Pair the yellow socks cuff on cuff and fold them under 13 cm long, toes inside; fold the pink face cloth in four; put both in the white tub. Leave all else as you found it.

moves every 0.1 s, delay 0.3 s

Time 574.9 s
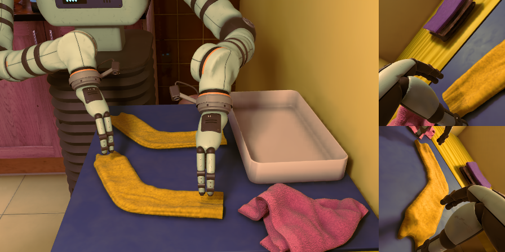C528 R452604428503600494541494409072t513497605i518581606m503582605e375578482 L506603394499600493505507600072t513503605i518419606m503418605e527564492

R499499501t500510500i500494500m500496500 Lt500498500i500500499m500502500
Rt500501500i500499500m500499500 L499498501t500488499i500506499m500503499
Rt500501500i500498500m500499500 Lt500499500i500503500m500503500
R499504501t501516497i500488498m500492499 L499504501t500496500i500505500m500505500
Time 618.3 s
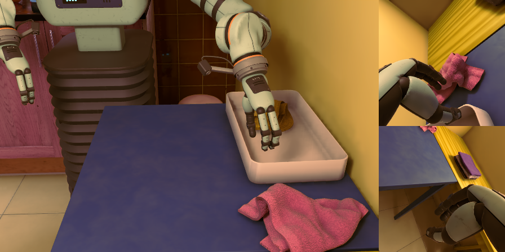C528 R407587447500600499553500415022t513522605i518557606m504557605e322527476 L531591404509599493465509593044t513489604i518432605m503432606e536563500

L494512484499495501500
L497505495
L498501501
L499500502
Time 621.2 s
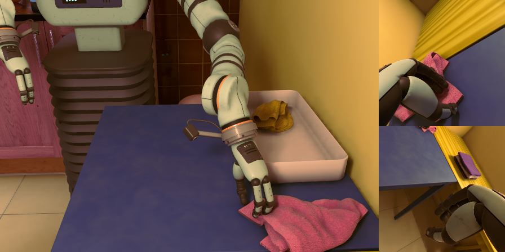C528 R407586447500600499553499415022t513522605i518557606m504557605e322527476 L526613386504600493451508587028t512481604i517441605m503441605e517564484

L499503502495501498500
L498502503489501495500m500500501
L498502504488500494500i501500500
L498501504489500494500
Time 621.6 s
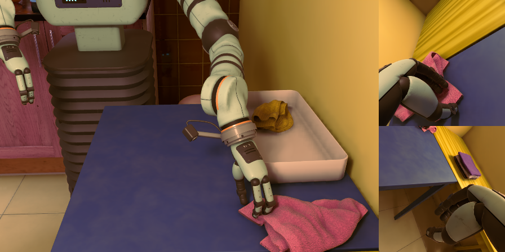C528 R407587447500600499553500415022t513522605i518557606m504557605e322527476 L526613386506599491451510587028t512481604i517441605m503441605e517564484

L499501502493500496500
L500502501t501501501
hold
Li499500500
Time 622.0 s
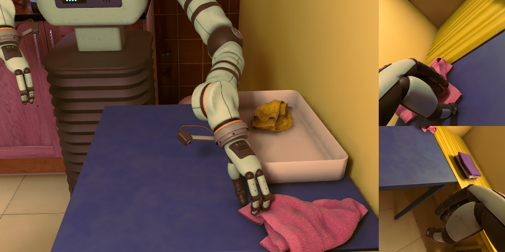C528 R407587447500600499553499415022t513522605i518557606m504557605e322527476 L525613387514596475454529584027t512480604i518441605m503440606e520570490

Lt501499501i499503500m500504500
L500502500t501496500i500505500m500506499
Li500505500m500506499
L500501501t501495500i500505500m500506500
Li500505500m500505500
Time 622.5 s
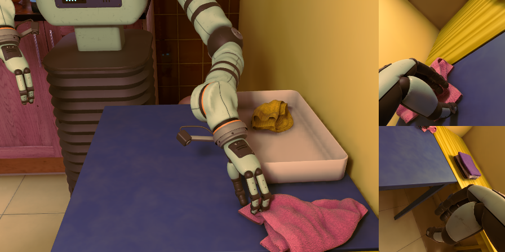C528 R407587447500600499553499415022t513522605i518557606m504557605e322527476 L525612387515596474454530583025t512480604i518442605m503442606e520570491

Lt500497500i500505500m500505500
L500500501t500497500i500505500m500506499
L500501501t500496501i500506500m500506500
Li500506500m500506500
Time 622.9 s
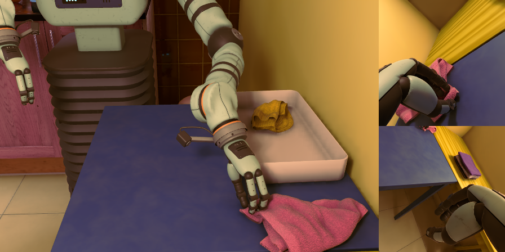C528 R407587447500600499553500415022t513522605i518557606m504557605e322527476 L525613387515596474454530583014t513474604i518448605m503447606e520571491

Lt500496500i500506500m500502500
Lt500493499i500507499m500501499
L500502501t500492499i500508498
Lt500494499i500505498
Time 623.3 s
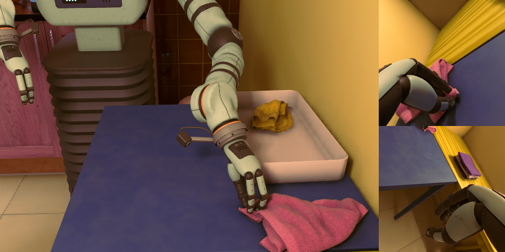C528 R407586447500600499553499415022t513522605i518557606m504557605e322527476 L526613386515595474454530583006t513471605i518453606m503451607e520571491

L500502501t501482493i498513495m501508497
Lt503468484i496522489m501514494
Lt506459474i496529483m501517492
hold
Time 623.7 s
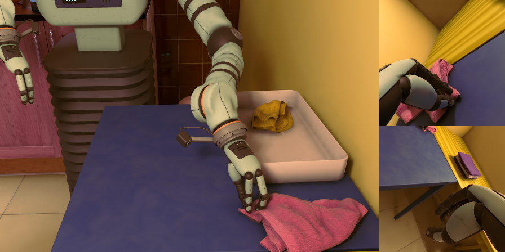C528 R407587447500600499553499415022t513522605i518557606m504557605e322527476 L526613387515595474454530583004t513470606i519456606m503450606e520571491

L500502501t506459474i496529482
hold
hold
L497494501505500503500m499510494
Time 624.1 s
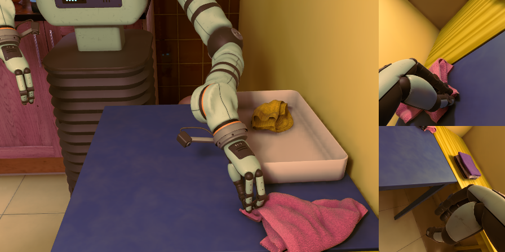C528 R407587447500600499553500415022t513522605i518557606m504557605e322527476 L526613386515595474454530583000t513469605i518457606m505458603e520571491

L493486502511500506500
L486479505513500507500t506459474
L478476511512499507500
L470480517508499504500
L464485521503498501500
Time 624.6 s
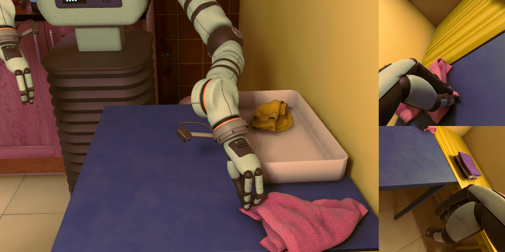C528 R407587447500600499553500415022t513522605i518557606m504557605e322527476 L524611387511598482452521585000t513469605i518457606m505459603e520569489

L461488523
L461489523501498501500
L461491524501497501500e486514503
L461492524i496529482e484513503
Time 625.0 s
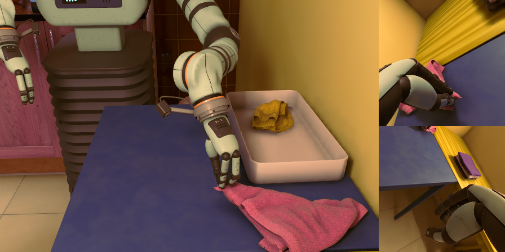C528 R407587447500600499553500415022t513522605i518557606m504557605e322527476 L512603393504600493450508586000t513469605i518457606m505460603e517570489

L462494525500498500500e480515504
L462496526500497500500e477516506
L463501528501497500500
L463502528501498500500
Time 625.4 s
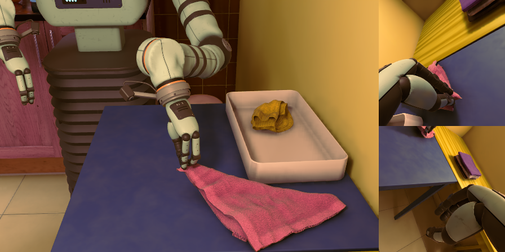C528 R407587447500600500553500415022t513522605i518557606m504557605e322527476 L494600403504600494447507585000t513469605i518457606m505460603e512577491

L464503528501498500500
L465504528501498500500
L467507527500498500500
L471511526500498500500e480511513
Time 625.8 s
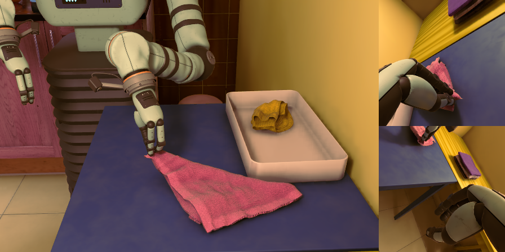C528 R407587447500600499553500415022t513522605i518557606m504557605e322527476 L478600414504600494444507583000t513469605i518457606m505460603e501585495

L476513522501498500500e485509512
L480515518501498501500e488507511
L485516515e492506509
L489513512500499500500e496504507
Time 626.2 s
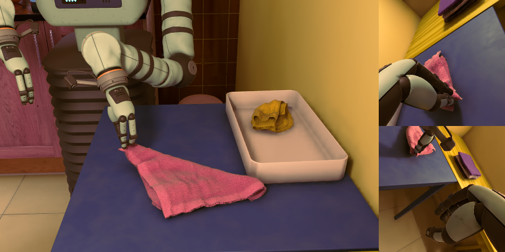C528 R407587447500600499553500415022t513522605i518557606m504557605e322527476 L463604426504600495442507581000t513469605i518457606m505460603e490591502

L494507507
hold
hold
L501499501
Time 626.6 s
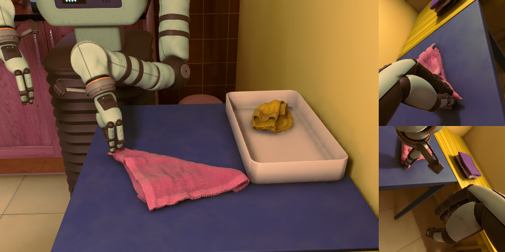C528 R407587447500600499553500415022t513522605i518557606m504557605e322527476 L456610432504600495440506580000t513469605i518457606m505460603e486595506

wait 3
L501499500
hold
L501499501
hold
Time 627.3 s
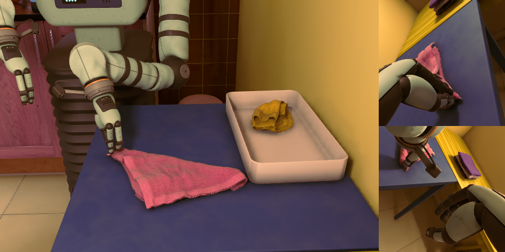C528 R407587447500600499553500415022t513522605i518557606m504557605e322527476 L455611433504600496440506580000t513469605i518457606m505460603e486595506

hold
L500499513500503500500
L499500524500505500500
L499500527500505500500
L499499524500505500500
L499499514
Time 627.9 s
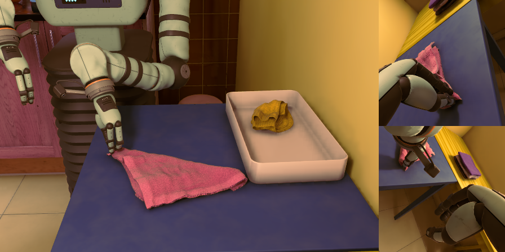C528 R407587447500600500553500415022t513522605i518557606m504557605e322527476 L455611434504600496441506581000t513469605i518457606m505460603e486595508

L500500505
hold
hold
Rt500497500i500502500m500503500 Lt505459475
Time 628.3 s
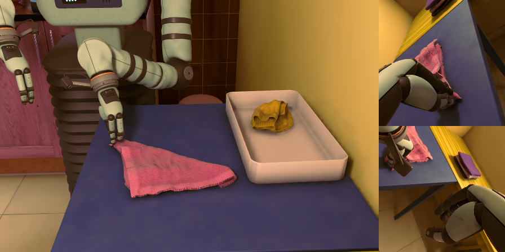C528 R407586447500600499553499415022t513522605i518557606m504557605e322527476 L455612444503600495447506584000t513469605i518457606m505460602e488599515

Ri500503500 Lt503469484i497519489m499502498
Lt501492496i499499499m499490502
Lt500509499i499488499m499484502
Lt500512499i499484499m499483502
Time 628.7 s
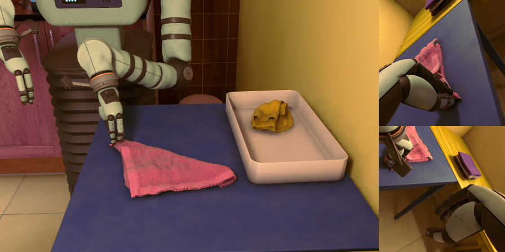C528 R407587447500600499553500415023t513522605i518557606m504557605e322527476 L454612444503600495447506584000t513469605i518457606m505460602e488599516

Lt500515500i499484499m499488501
Lt500508500i500492500m500495501
Lt500502500i500499500
hold
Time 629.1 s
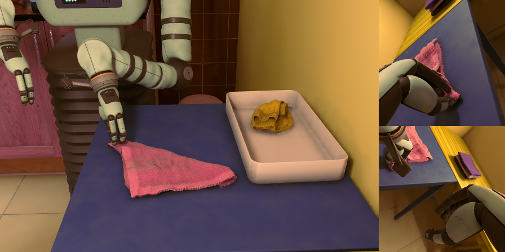C528 R407587447500600499553500415028t513519605i518560606m504560605e322527476 L454612444503600495447506584014t513474604i518448605m504446604e488599516

Lm500501500
L501496501
R502499501 L500486503e495499497
R503499501 L499476504500502500500e490499496
R505498501 L502475499501508500500e500497492
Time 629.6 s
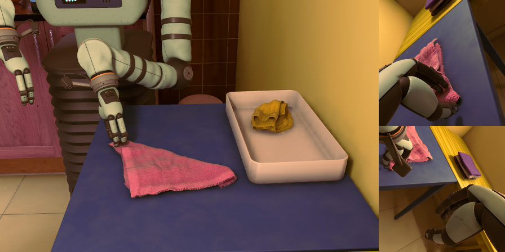C528 R407587447500600499553500415028t513519605i518560606m504560605e322527476 L454612444503600495447506584027t513481604i517441605m504441605e488599516

R507498501 L508479493501516500500
R509499501 L513484487501523499500
R510499501 L516488482501527499500
R511498501 L518491480502529500500
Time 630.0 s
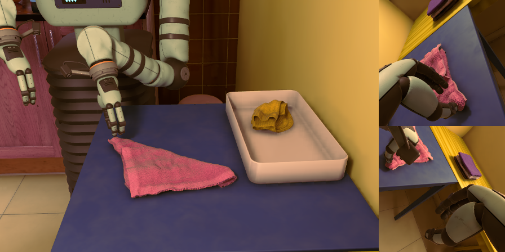C528 R408587447500600499553500415028t513519605i518560606m504560605e323528475 L455604444503600496451505587026t513480604i517441605m504442605e486598514

R512499501 L519492478502529500500
R513500501 L518493477502529500500
R515501501500502500500 L516495477502529500500
R517503500500509499500 L514497477501527500500
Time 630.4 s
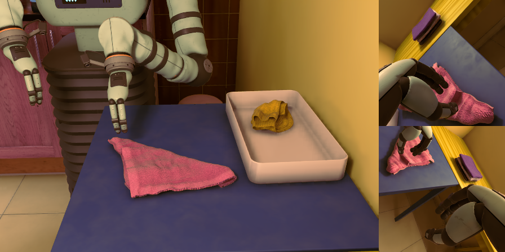C528 R412587447500600500553500415028t513519605i518560606m504560605e326528473 L461599437503600497488503599026t513480604i517441605m504442605e504592506

R520505500501517499500 L511499478501525500500
R524507500501524500500 L508501479501523500500
R527509499501528500500 L506502479501522500500
R528510499500529500500 L504503479501521500500
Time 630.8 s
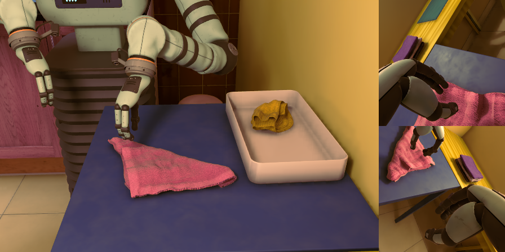C528 R419588447500600500548500412028t513519605i518560606m504560605e333531469 L468597426503600499531500595026t513480604i517441605m504442605e519581501

R528511499500529500500e555501490 L503504480501521500500
R528511499500529499500 L502505480501522500500
R528510499500530499500 L502505479500522500500
R527510499501530500500 L502504479500521499500
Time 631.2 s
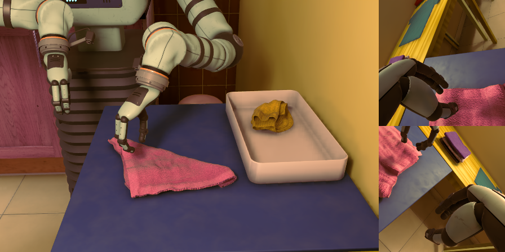C528 R430592446500600502510502401028t513519605i518560606m504560605e354534462 L471599417503600500561498579026t513480604i517441605m504442605e520574495

R527510499501528499500 L502504480501521499500
R526511501501526500500e559476513 L502504481501520499500
R522509500501524500500e565455520 L501503483500518499500
R515503497499518499500e547469519 L501501489500513499500
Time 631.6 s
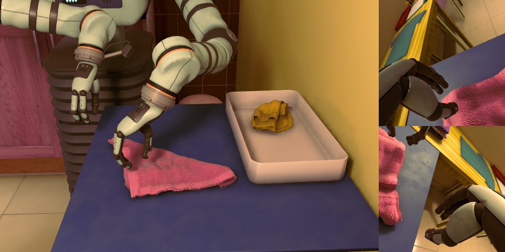C528 R443598446501600503465503406028t513519605i518560606m504560605e379533462 L473602407503600501584497555026t513480604i517441605m504442605e515568485

R509500498499511499500e524491512 L500501495500508499500
R503499500500505499500e510499505
hold
hold
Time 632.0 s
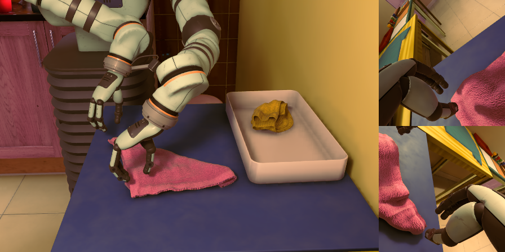C528 R453603445502600503435503424028t513519605i518560606m504560605e403521470 L474604399503600502595496531026t513480604i517441605m504442605e503558475

hold
hold
hold
L499497502
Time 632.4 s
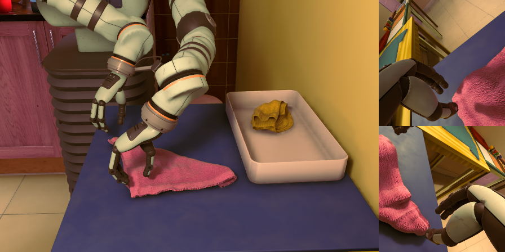C528 R454603445503600503432504427028t513519605i518560606m504560605e405520471 L473604398504600501596496528026t513480604i517441605m504442605e502557474

L498497503
hold
hold
hold
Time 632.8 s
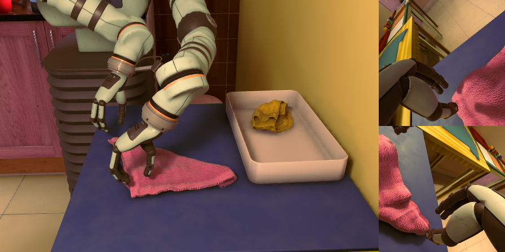C528 R454603445503600503432504427028t513519605i518560606m504560605e405520471 L474604398504600501596496528026t513480604i517441605m504442605e502557474

R498505502498495501500 L499503501
R497512502497490502500 L498509501
R497515502497490503500e498516499 L498512501
R497516502497491502500e494523497 L499514501
R498517502498495501500e493526498 L499515501
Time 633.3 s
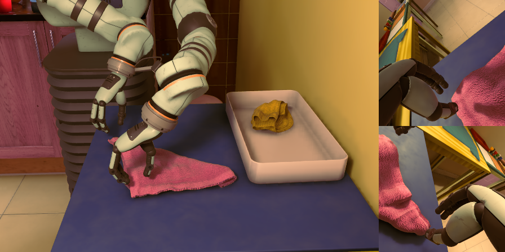C528 R454604445502600502434503425028t513519605i518560606m504560605e405521471 L474605398504600501596496528026t513480604i517441605m504442605e502557474

R499515501e496526500 L499514502
R499508501e497516500 L499507503t500499500
R499502502 L499502503t500491498i500505499m500503499
Lt501482496i500510498m500506499
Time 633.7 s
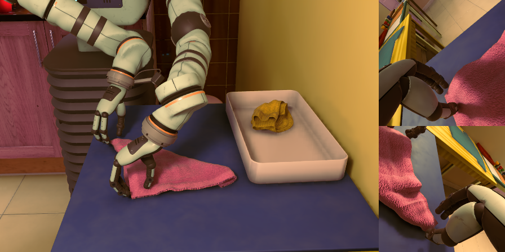C528 R453612445499600498444498417028t513519605i518560606m504560605e403529470 L473612398504600502596496528026t513480604i517441605m504442605e498556473

Rt499499500 Lt502478493i500513496m500507497
Rt499501500i500498500m500498500 Lt502483495i500510497m500506498
Rt499504500i500494500m500495500 Lt503479491i500514495m500509497
Rt500504500m500495500 Lt503476487i499517493m500510497
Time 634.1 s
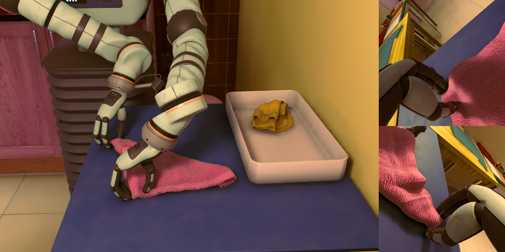C528 R453614445499600498444497417027t513520604i518560606m504560605e403533470 L473614398504600501596496528017t513475603i517446604m504444604e496556472

Rt500504500i500494500m500494500 Lt504475486i499519492m500509497
Rt500505500i500494500m500494500 Lt504475485i498520491m501509497
Ri500494500m500494500 Lt504474484i498521490m501509497
R499501500t500505500i500493500m500494500 L500500502t505473483i500522489m501510496
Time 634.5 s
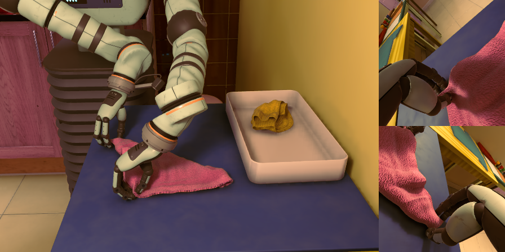C528 R453614445499600498444498417022t513521604i518555606m504556606e403533470 L473614398504600501596496528000t514464601i519451603m503452602e496556472

Rt500506500i500493500m500494500 Lt505472483
Rt500506500i500493500m500494500 Li498522489m500510496
R498501499t500507499i500492498m500494499
R498500499t500509499i500493498m500494499 L500501502t505472482i499523488
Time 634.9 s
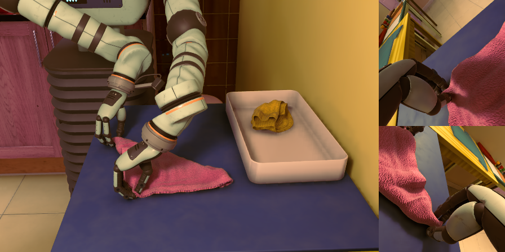C528 R453614445499600498444498417013t513523605i518549606m504549606e403533470 L473614398504600501596496528000t513464601i518452604m504454603e496556472

Rt500509499m500494500 Lt505471482i498523488m501510495
R499501500t500506499m500499500
Rt502523492i498486494m500494497 Li498524488m500510495
Rt504537482i496477487m501489493
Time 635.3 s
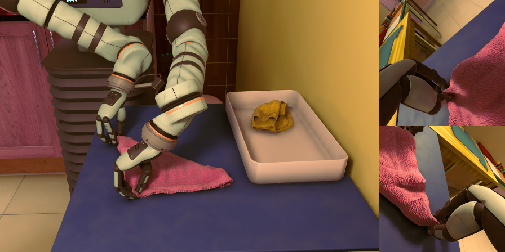C528 R453614445499600498444498417004t513525605i518540605m504542605e402533470 L473614398504600501596496528000t513463601i518452604m503455603e496555472

Rt506543474i495473482m501486491 Lt505470481m500511494
L500501503i498524487
hold
Lm500511495
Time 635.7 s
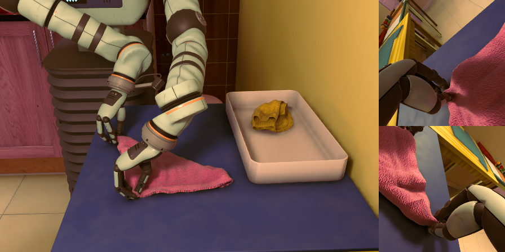C528 R453614445499600498444498417000t513527605i518540605m503539605e403533470 L473614398504600501596496528000t513464602i518452605m502456603e496555472

hold
Rt505542475
L500500502m497510495
R499492500 L500492502
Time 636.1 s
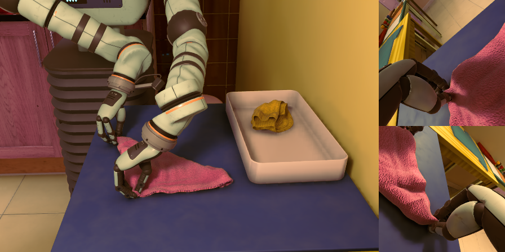C528 R453614445499600498444498417000t513528605i518540605m504539605e403533470 L473614398504600501596496528000t513463602i518453605m505456603e496556472

R499480500m501486491 L500481502
R499469498 L502470503t505469480m498510494
R499465496499499500500 L505463504499498500500
R499464492498496501500 L508463504497492502500
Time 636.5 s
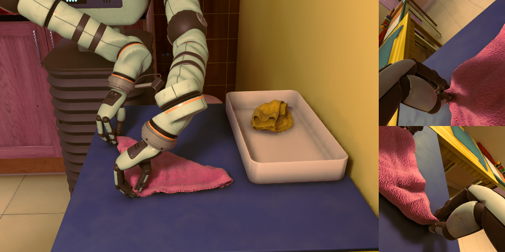C528 R453613445499600498444498417000t513528605i518541605m504540605e403532470 L473613398504600501596496528000t513464602i518453605m506457604e497556473

R499465486497493501500 L511465504496485503500
R500467482496491501500 L515467504495481504500
R500469479495490502500 L518468504495480505500i498524487
R501469477494490502500 L519468504495479505500
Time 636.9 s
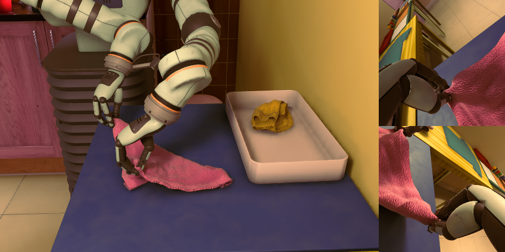C528 R453599442498600496447496416000t514528605i518541605m503539605e400522468 L476599398503600499594497533000t513464602i518453605m507457604e506558476

R500468477494491501500 L519468504495479504500
R500468477495490501500 L519469504495480504500
R500469477495490501500 L518469504495480504500
R499469477495490501500 L518469504495479504500
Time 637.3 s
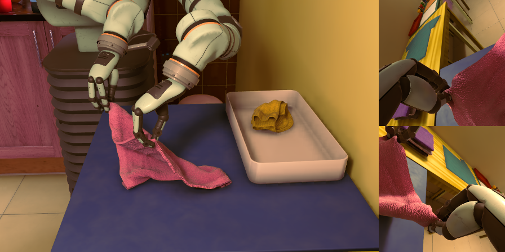C528 R454585433497599489460489409000t514529605i518541605m503539605e396515467 L483585399499600492580506560000t513463602i518453605m507457603e519561484

R499469478495490502500 L519468504494479504500
R500469478494491502500 L519469504494480504500
R500469477494491501500 L518469504495480504500
R500469478495490501500 L518468503495479504500
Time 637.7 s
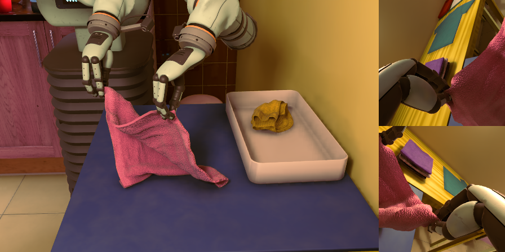C528 R455572422498598481474481405000t514529605i518541605m503539605e391510466 L492572401497599483557516581000t513463602i518453605m507457603e529560490

R499469477495490501500t505541475 L518468503495479504500
R500470479494490501500 L517470505495480504500i498524486
R499473482494490501500 L516473507494480504500
R499485498496493501500 L512486517496484502500
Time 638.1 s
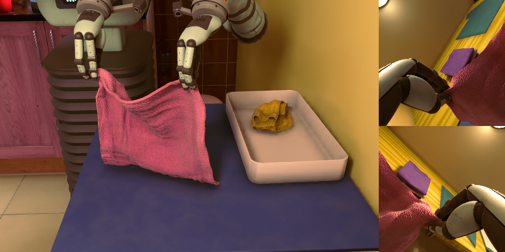C528 R455559411498596473488473404000t514529605i518541605m503539605e387507465 L501559401497597474528526592000t513463602i518453605m507457604e535557493

R499502518498496500500 L507502530498491501500e510511519
R499515533 L503513538
R498522541 L499521542500499500500
R497525543500500500500e501500500 L498526543
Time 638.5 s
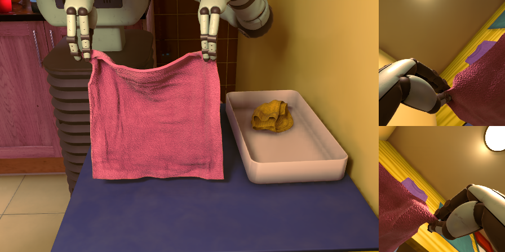C528 R456549404500594467502467406000t514529605i518541605m503538605e384504465 L508549405501594467500533594000t512463602i518453605m507456604e538555496

R498527542 L498528542
R498529539502500500500 L498529539502500500500
R498531536504500500500 L498531536505500500500
R498532534506501500500 L498533534506501500500
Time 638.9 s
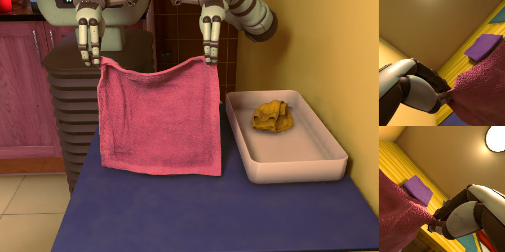C528 R455558420502594465504465406000t514529605i518541605m503538605e381504465 L509557422502594465496535594000t512463602i518453605m507456604e545562511

R498533533506501501500 L498533533506500500500e500515532
R498533532506500501500 L498533532506500500500
R498532531506500500500 L498533531506500500500
R498526526504500500500 L499526526505500500500
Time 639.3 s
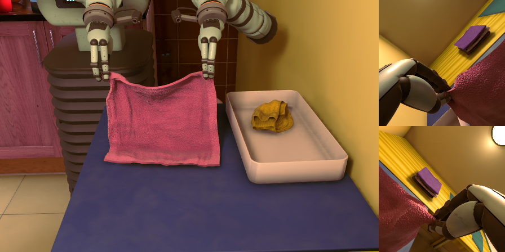C528 R455572436502595470503470405000t514529605i518541605m503538605e384508464 L508571438502595469497531595000t512463602i518453605m507456604e547569527

R499518519503500500500 L498518519504500500500
R499510511502500500500 L498510511
L499503504
R499499501501500500500 L499499501501500500500
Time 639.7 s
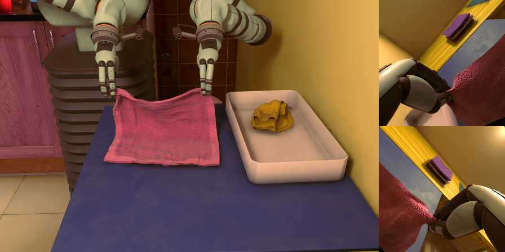C528 R454586449501597477504477403000t514529605i518541605m503538604e389514464 L508585451501597477496523597000t512463602i518453605m507456604e546574541

hold
hold
hold
hold
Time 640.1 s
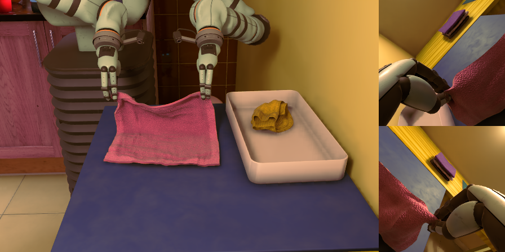C528 R454589452501598479504479402000t514529605i518541605m503538604e390516464 L507588454501598479497521598000t512463602i518453605m507456604e546574544

hold
L499499500
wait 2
R500502492503502500500 L502501488503502500500
R500506483506504500500 L505506475506504500500
R500510476509505499500 L508510465509505500500
